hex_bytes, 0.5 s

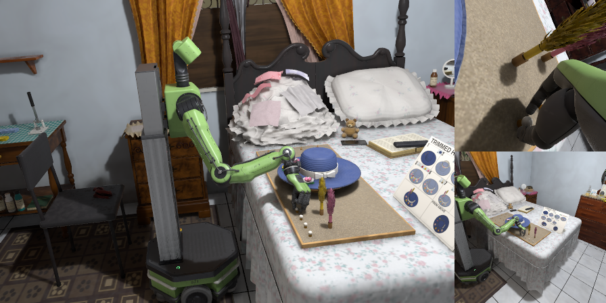R 231 832 1458, -26 95 -20, 61 0 -79, 9, tips 15 30 124, 15 65 125, 6 44 74, -10 40 66. Base. Camera 872, -3 36 93, 100 7 0

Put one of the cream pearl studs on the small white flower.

800800800800800800F347F47F48018027B4802800800800800800800800800800
